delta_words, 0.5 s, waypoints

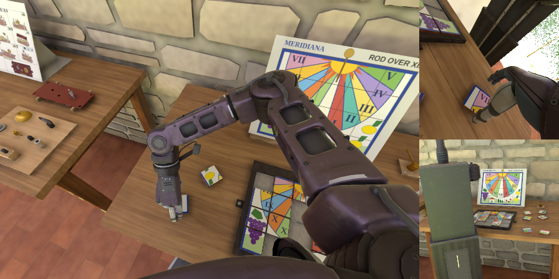R -89 544 159, 0 100 0, 8 0 -100, 75, tips 12 -5 105, 20 83 105, 5 83 105, -8 34 55, -18 33 49. Base. Camera 1431, 0 83 56, 100 0 0

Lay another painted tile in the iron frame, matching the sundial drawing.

R down 33 near 1 close 17t500508500i500492500m500489500r500501499l501500501 B500500500
